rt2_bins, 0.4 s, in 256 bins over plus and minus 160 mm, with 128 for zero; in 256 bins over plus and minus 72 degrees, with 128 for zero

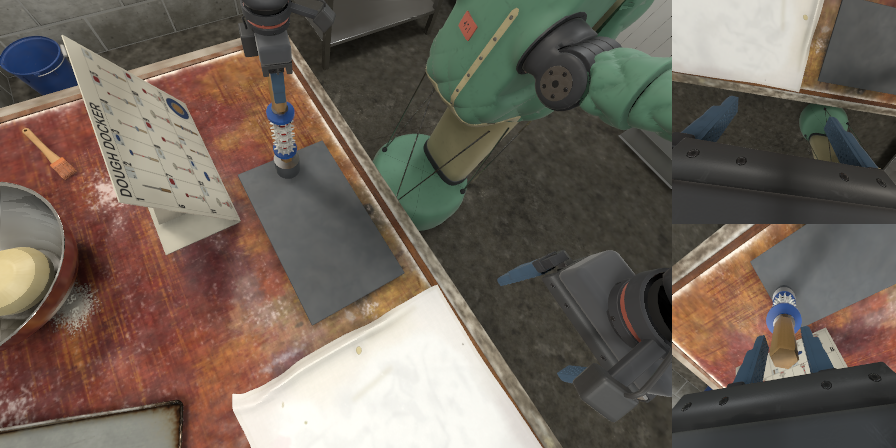R 738 73 303, 0 0 -100, 20 98 0, 42. L 604 605 380, 0 0 -100, 0 -100 0, 110. Camera 858 502 737, -22 -29 -93, -90 43 8

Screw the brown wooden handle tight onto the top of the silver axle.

0 128 127 128 128 128 132 224 128 128 128 128 128 128 0
